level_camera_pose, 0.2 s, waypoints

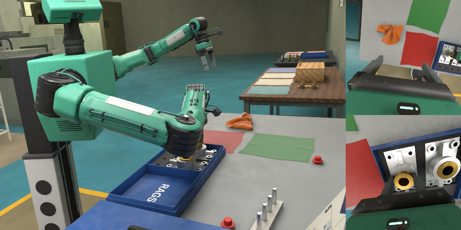R 69 457 1163, -1 100 0, -44 0 -90, 49. L 170 196 1515, 23 97 -10, -40 0 -91, 110. Base. Camera 526, -2 27 96, 100 7 0
R517614541499600500456500410049 L543549629523597490460500409110 B500500500

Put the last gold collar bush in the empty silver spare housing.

R517614541499600499456499410033 L542549629
